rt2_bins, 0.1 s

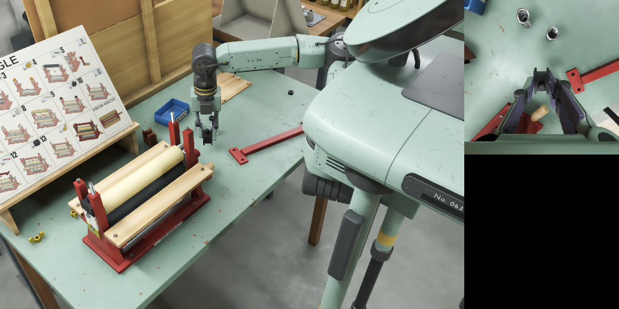R 678 -83 80, 0 0 -100, -73 -69 0, 27. Base. Camera -56 650 928, 48 -56 -67, -76 -65 0

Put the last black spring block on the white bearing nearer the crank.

0 125 135 142 128 128 137 255 128 128 128
